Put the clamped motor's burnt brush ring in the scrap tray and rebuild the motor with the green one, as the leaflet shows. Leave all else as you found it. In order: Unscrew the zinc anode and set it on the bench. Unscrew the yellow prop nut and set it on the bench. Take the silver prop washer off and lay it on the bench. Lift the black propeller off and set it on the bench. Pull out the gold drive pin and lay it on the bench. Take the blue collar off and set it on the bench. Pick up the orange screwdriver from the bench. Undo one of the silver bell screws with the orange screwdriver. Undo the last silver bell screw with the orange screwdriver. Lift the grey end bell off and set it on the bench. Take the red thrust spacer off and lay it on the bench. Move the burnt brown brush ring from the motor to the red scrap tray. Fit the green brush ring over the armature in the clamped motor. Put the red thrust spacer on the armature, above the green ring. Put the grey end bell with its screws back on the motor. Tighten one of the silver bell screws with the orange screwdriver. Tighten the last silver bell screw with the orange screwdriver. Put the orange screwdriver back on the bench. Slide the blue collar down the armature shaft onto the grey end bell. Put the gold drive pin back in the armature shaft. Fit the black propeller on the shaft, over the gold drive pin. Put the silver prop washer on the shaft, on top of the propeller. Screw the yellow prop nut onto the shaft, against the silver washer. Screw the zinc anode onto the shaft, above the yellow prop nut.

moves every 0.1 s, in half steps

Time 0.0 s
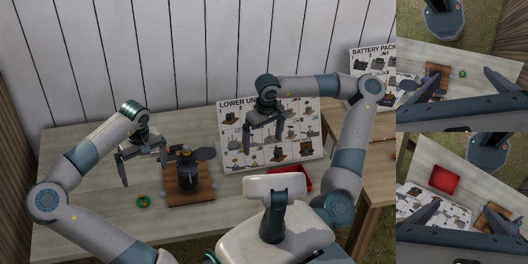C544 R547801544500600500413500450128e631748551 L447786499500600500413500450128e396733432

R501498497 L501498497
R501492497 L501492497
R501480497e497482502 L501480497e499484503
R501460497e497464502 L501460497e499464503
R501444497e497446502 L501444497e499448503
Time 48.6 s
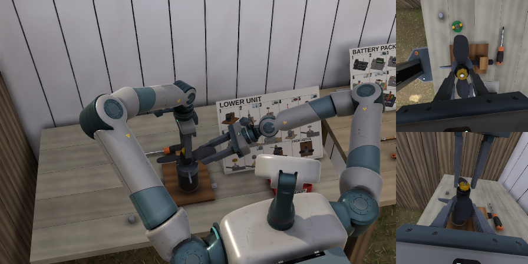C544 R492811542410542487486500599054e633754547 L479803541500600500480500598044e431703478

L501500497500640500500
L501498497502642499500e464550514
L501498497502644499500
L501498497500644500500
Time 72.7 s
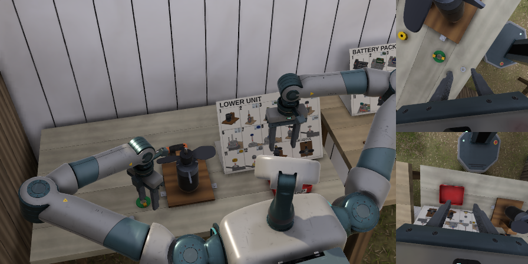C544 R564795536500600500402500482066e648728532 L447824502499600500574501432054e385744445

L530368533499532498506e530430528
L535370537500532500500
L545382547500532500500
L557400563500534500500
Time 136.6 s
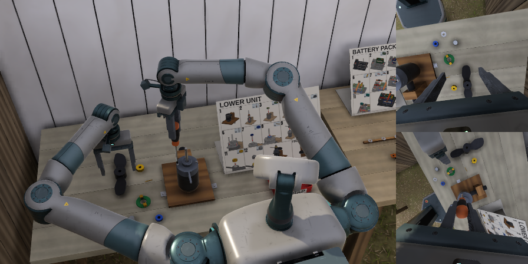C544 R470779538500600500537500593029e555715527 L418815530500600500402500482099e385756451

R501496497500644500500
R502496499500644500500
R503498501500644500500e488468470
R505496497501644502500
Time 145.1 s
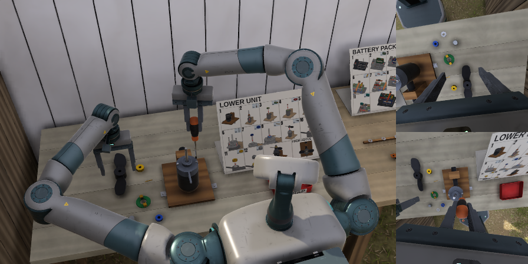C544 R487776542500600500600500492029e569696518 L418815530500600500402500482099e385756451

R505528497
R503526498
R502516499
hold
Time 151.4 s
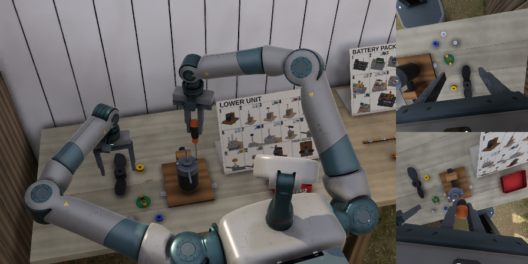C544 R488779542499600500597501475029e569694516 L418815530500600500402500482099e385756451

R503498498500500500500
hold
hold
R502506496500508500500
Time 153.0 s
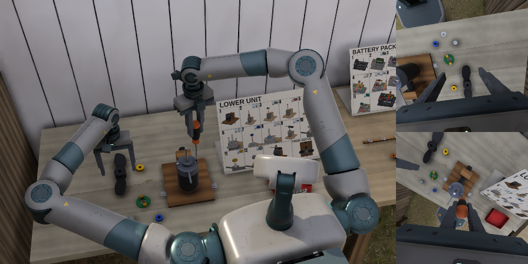C544 R488780542500600501583500556029e572703526 L418815530500600500402500482099e385756451

R506504498500354500500
R503504501499354498500
R503504501499354498500e499554536
R503504505497354499500
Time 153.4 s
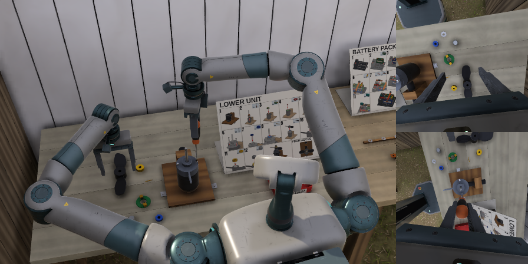C544 R488780542500600501514499599029e573711532 L418815530500600500402500482099e385756451

R505504504498354501500
R504504502498354501500e497550528
R502504499500354500500
R500504500500354500500
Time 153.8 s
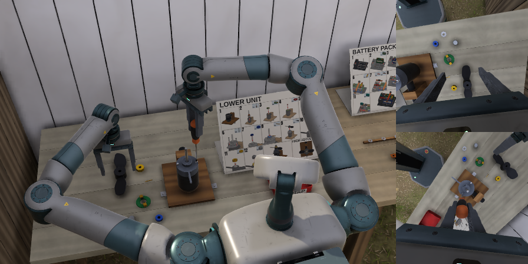C544 R488780542499600500428500570029e574718537 L418815530500600500402500482099e385756451

R500506500500354500500
R500506500500354500500e489544519
R499506498500354500500
R499506498500354500500
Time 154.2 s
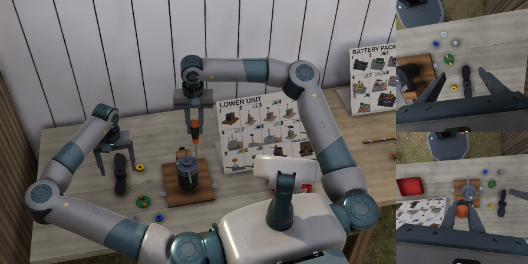C544 R488780543500600500400500494029e573725539 L418815530500600500402500482099e385756451

R501506497500354500500
R501506497500354500500e491538513
R500504496500364500500
R501496497500416500500
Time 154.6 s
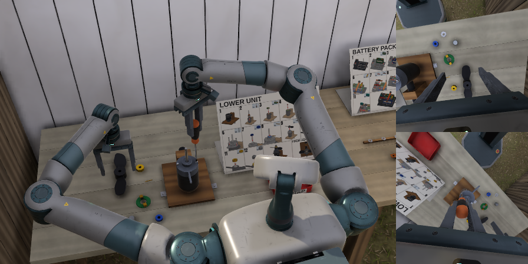C544 R487780542500600500437500422029e571730541 L418815530500600500402500482099e385756451

R501490497500480500500
R504488502498554501500
R507488500499602503500
R508492497501632502500e508470490
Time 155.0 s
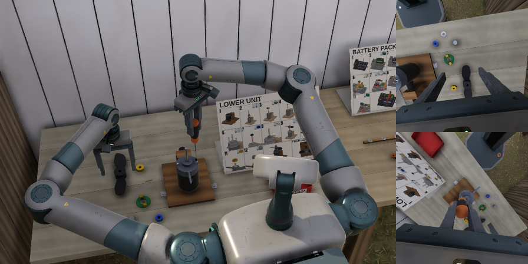C544 R487779543500600500429500430029e571729541 L417815530500600500402500482099e385756451

R506496498500640500500e506466487
R505498497500644500500
R504498500498644501500
R505498497500644500500
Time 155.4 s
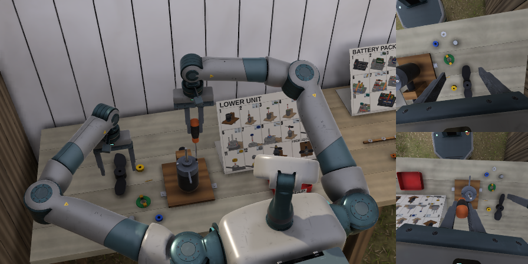C544 R488779543500600500400500504029e572723539 L418815530500600500402500482099e385756451

R503496498500644500500
R504496495500644500500e500462478
R506496494501644502500
R507498496501644502500
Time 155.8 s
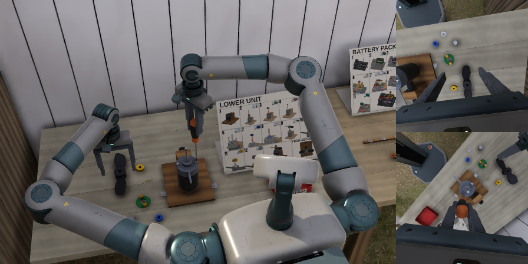C544 R488779542500600500436500577029e573717535 L418815530500600500402500482099e385756451

R505498497500644500500
R504498500498644501500e494462473
R503496498498644501500
R501496497500646500500
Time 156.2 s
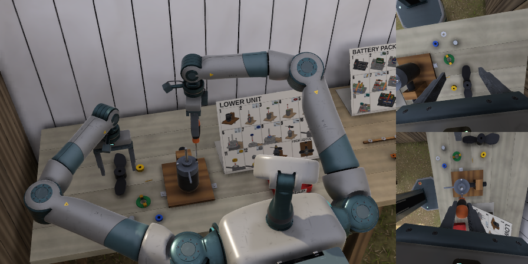C544 R488779542500600499513501599029e573710531 L418815530500600500402500482099e385756451

R502496496500646500500
R502496496500644500500
R502498496500644500500e483456459
R502498496500644500500
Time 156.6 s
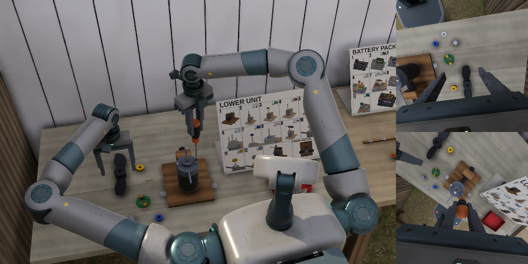C544 R488779542500600499583501556029e572703525 L418815530500600500402500482099e385756451

R501496497500644500500
R498496497502644499500
R502496499500636500500
R503496501500598500500
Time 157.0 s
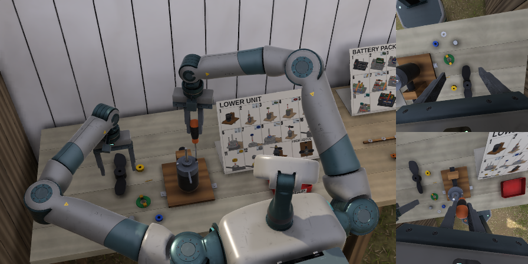C544 R487779541500600500597500477029e568695517 L418815530500600500402500482099e385756451

R503498501500554500500
hold
hold
hold
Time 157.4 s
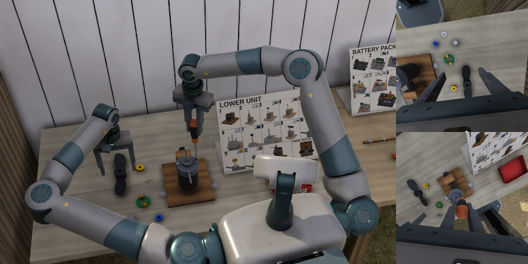C544 R487779542500600500589500455029e567694515 L418815530500600500402500482099e385756451

hold
R503506498500508500500
R503512498500514500500
R504512500500514500500
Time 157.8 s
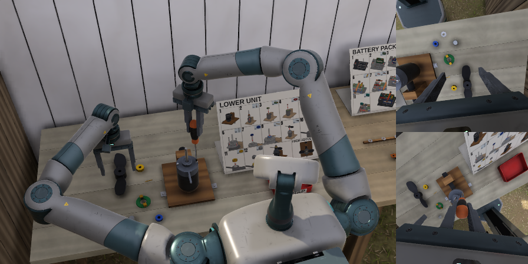C544 R487780542500600500587500451029e567694515 L418815530500600500402500482099e385756451

R503506498
R503504498
hold
hold
R503504498500454500500
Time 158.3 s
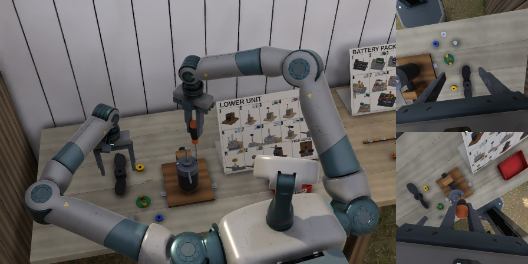C544 R488780542500600500586500449029e567693514 L418815529500600500402500482099e385756451

R505504497500408500500e513528535
R505504497500370500500
R506504498500358500500
R506504498500354500500
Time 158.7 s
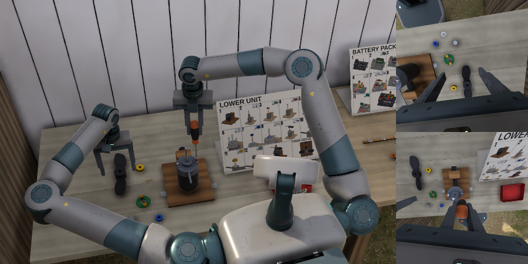C544 R488780541500600500600500496029e569698520 L417815529500600500402500482099e385756451

R508504502498354501500
R508504502498354501500e515554550
R508504502498354501500
R506504501500354500500
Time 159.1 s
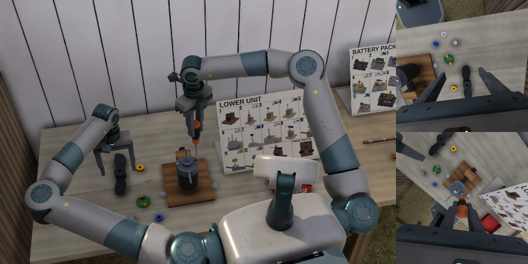C544 R488780542500600500562500578029e573705528 L418815530500600500402500482099e385756451

R506504501500354500500
R504504502500354500500e499552536
R504504502500354500500
R504504502500354500500
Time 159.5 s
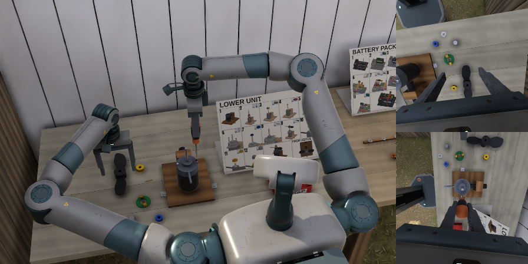C544 R488780542500600500484500599029e574713533 L418815530500600500402500482099e385756451

R503504501500354500500
R503504501500354500500e495548525
R501506502500354500500
R501506502500354500500
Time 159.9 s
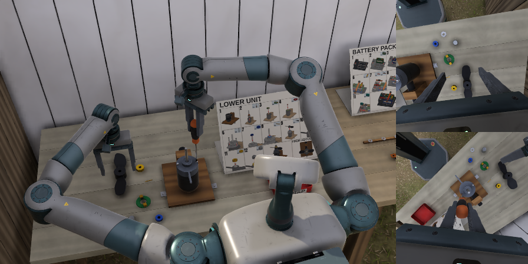C544 R488780542500600500416500554029e573720537 L418815530500600500402500482099e385756451

R500506500500354500500
R500506500500354500500e489540516
R500506500500354500500
R501506497500354500500
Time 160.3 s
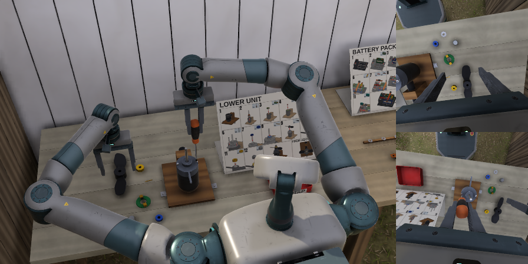C544 R488780543500600500403500474029e572726540 L418815530500600500402500482099e385756451

R501504497500364500500
R501496497500416500500
R502490499500480500500
R505488497501554502500
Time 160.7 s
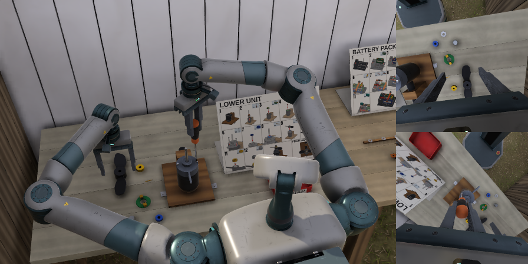C544 R487780543500600500431500427029e571730541 L418815530500600500402500482099e385756451

R506488498501602502500e505472490
R508492497501630502500e509468487
R507496500498640501500e503468486
R504496500498644501500
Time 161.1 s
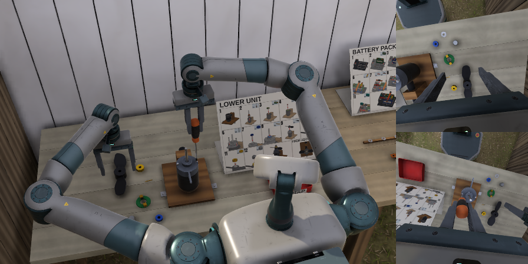C544 R488779542500600500401500484029e572724539 L418815529500600500402500482099e385756451

R504498500498644501500
R503498498500644500500
R505498497500644500500e501462480
R505496497500644500500
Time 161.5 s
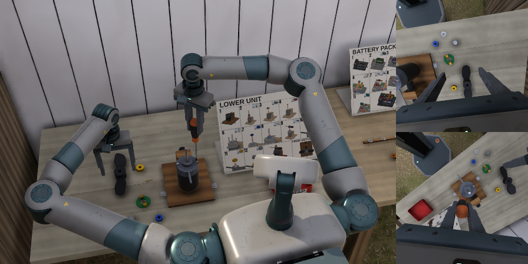C544 R488779543500600500422500562029e573719537 L418815530500600500402500482099e385756451

R505496497500644500500
R504498495500644500500
R502498496500646500500e496460472
R505498492501646502500
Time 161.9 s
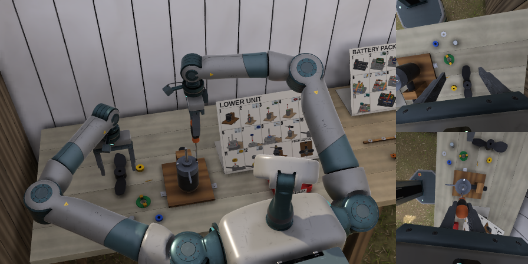C544 R488779542500600499494501600029e573712533 L418815530500600500402500482099e385756451

R506496494501644502500
R502496496500644500500
R501496497500644500500e482460461
R501498497500644500500
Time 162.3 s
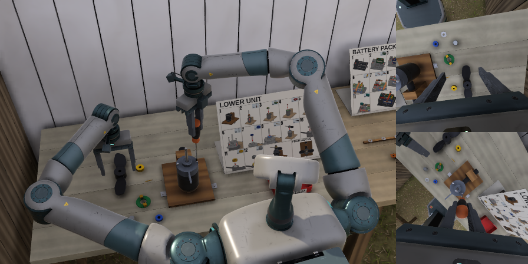C544 R488779542500600500570501571029e572704527 L418815529500600500402500482099e385756451

R501498497500644500500
R501496497500644500500
R502496499500644500500e471462452
R503496501500644500500
